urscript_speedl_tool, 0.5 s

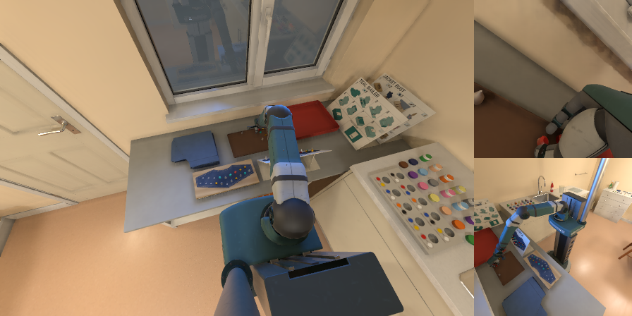R 142 909 772, 0 100 0, 2 0 100, 10, tips 15 29 125, 16 64 126, 6 44 74. Base. Camera 933, 0 86 51, 100 0 0

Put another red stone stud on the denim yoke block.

speedl(in_tool([0.000, 0.000, 0.012, 0.00, 0.00, 0.00]), a=5)
rq_move(248)
set_thumb([0.000, 0.010, 0.000])
set_index([0.000, -0.009, -0.001])
set_middle([0.000, 0.000, 0.003])
set_base([0.000, 0.000, 0.000])
